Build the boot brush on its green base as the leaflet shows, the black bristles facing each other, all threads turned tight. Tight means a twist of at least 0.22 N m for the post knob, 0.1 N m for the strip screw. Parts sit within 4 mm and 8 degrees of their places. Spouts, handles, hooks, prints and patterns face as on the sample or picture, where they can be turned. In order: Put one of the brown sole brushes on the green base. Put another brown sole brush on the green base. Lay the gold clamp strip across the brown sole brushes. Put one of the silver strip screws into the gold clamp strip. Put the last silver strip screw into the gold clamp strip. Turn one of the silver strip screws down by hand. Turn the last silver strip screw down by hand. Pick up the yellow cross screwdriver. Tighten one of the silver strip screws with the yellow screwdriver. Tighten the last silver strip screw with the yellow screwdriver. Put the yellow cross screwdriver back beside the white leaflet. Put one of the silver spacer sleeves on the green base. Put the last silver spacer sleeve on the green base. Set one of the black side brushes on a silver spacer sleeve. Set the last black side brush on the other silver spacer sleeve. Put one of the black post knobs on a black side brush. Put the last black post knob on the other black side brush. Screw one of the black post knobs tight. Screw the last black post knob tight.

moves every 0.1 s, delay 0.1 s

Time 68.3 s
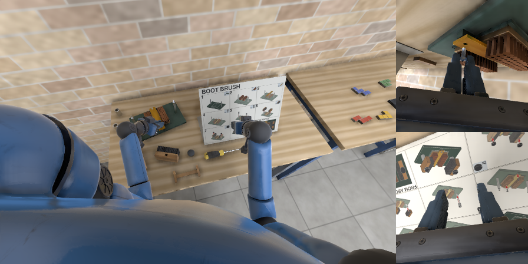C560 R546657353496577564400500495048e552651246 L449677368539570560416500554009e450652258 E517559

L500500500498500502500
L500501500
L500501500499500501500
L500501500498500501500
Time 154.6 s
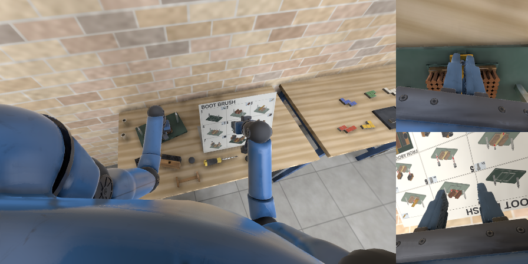C560 R546657353496577564400500495048e552651246 L447710365500600500401500485009e449648286 E517559

L500500500500555500500
L500500500500555500500
L500500500500555500500
L500500500500555500500
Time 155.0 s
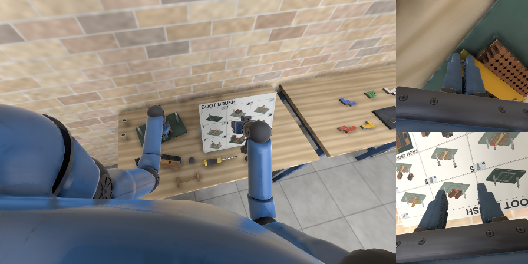C560 R546657353496577564400500495048e552651246 L447710365500600500430500571009e449648285 E517559

L500500500500554500500
L500500500500546500500
L500500500500538500500
L500500500500535500500
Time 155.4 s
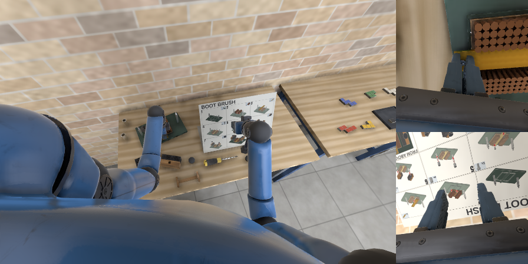C560 R546657353496577564400500495048e552651246 L447710365500600500493500600009e449648285 E517559

L500500500500534500500
L500500500500534500500
L500500500500532500500
L500500500500520500500
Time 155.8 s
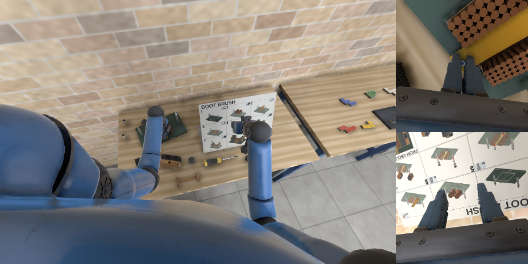C560 R546657353496577564400500495048e552651246 L447710365500600500542500591009e449648285 E517559

L500500500500507500500
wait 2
L500500500500501500510
L500500500500501500509
hold
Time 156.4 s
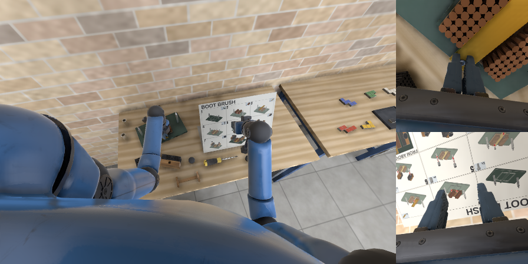C560 R546657353496577564400500495048e552651246 L447710365500600500548500588009e449648285 E517559

hold
hold
hold
hold
hold
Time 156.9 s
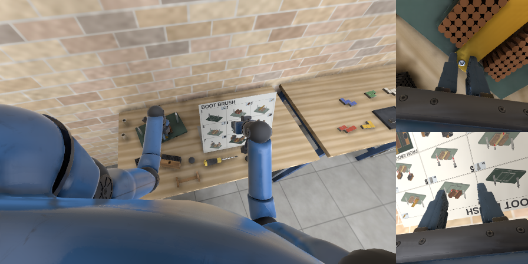C560 R546657353496577564400500495048e552651246 L447710365500600500548500588018e449648285 E517559

L500492500
L500484500500499500540
L500482499500498499540
L501483499500495499540
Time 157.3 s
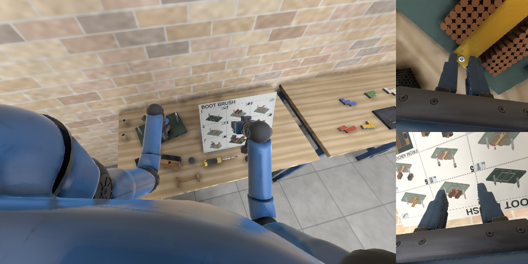C560 R546657353496577564400500495048e552651246 L447705365500600500547500588018e449649285 E517559

L504484497500485498540
L508485495501475495536
L513486490500466493500
L517488486499460492500
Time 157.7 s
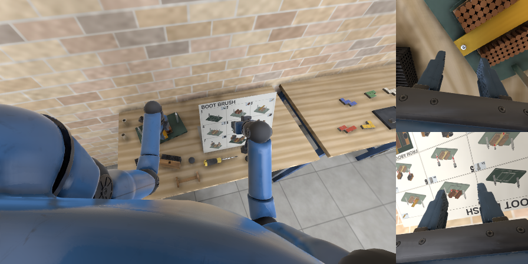C560 R546657353496577564400500495048e552651245 L451698363507600502513497599059e449649282 E517559

L520491484497458491500
L521493483496457491500
L522494482495457490500
L523496482494457490500
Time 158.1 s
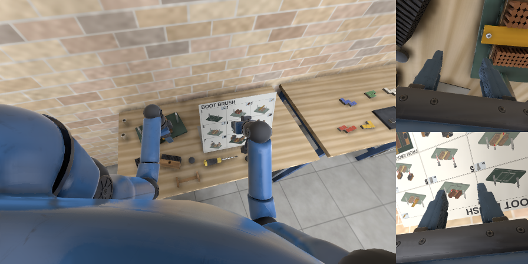C560 R546657353496577564400500495048e552651246 L459695356516599505457503590060e450651276 E517559

L523497482492458490500
L523498482491458489500
L524499482490458488500
L525500481488459488500
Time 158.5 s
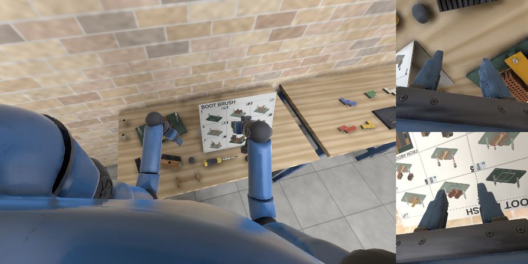C560 R546657353496577564400500495048e552651246 L471694347530595508411525537060e450652264 E517559

L524501481487460488500
L524501482486460488500
L525502482485460488500
L525503482484461487500
